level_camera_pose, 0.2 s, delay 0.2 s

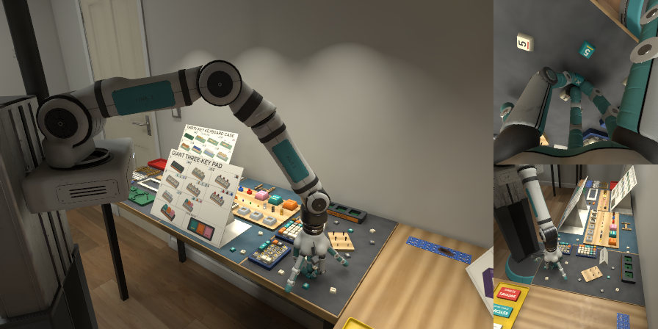R 182 628 752, 0 100 0, -48 0 88, 13, tips 0 -14 146, 110 -36 132, 8 12 147, -8 11 146, -111 -36 131. Base. Camera 644, -1 34 94, 100 2 0
R545657438500600500452500588013t500500500i500500500m500500500r500500500l500500500 B500500500

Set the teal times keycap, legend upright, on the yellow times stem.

R545651438500600500452500588010t500501499m499498499r499501500
